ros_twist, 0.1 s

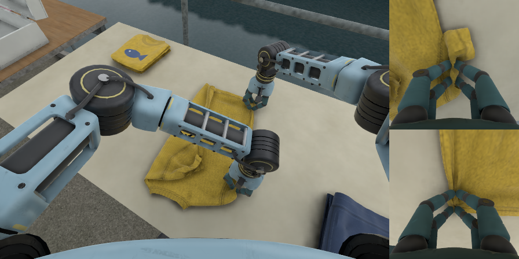R 599 -233 18, 2 -1 -100, 33 94 0, 0, tips 19 -5 132, 19 11 132, -19 7 133, -19 -7 133. L 285 -134 18, 0 0 -100, -60 -80 0, 0, tips 19 5 132, 19 -11 131, -19 -9 133, -19 7 133. Base. Head 0 57. Camera 122 -1 573, 54 0 -84, 0 -100 0

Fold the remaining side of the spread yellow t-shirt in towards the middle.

right_twist: {linear: {x: 0.002, y: 0.007, z: 0.028}, angular: {x: 0.01, y: -0.04, z: 0.00}}
right_gripper: {position: 0.000}
right_thumb: {thumb_x: 0.000, thumb_y: 0.000, thumb_z: 0.000}
right_index: {index_x: 0.000, index_y: 0.000, index_z: 0.000}
right_middle: {middle_x: 0.000, middle_y: 0.000, middle_z: 0.000}
right_ring: {ring_x: 0.000, ring_y: 0.000, ring_z: 0.000}
left_twist: {linear: {x: 0.010, y: 0.015, z: 0.059}, angular: {x: -0.16, y: 0.08, z: 0.08}}
left_gripper: {position: 0.000}
left_thumb: {thumb_x: 0.000, thumb_y: 0.000, thumb_z: 0.000}
left_index: {index_x: 0.000, index_y: 0.000, index_z: 0.000}
left_middle: {middle_x: 0.000, middle_y: 0.000, middle_z: 0.000}
left_ring: {ring_x: 0.000, ring_y: 0.000, ring_z: 0.000}
cmd_vel: {linear: {x: 0.000, y: 0.000}, angular: {z: 0.00}}
head: {pan: 0.00, tilt: 0.00}
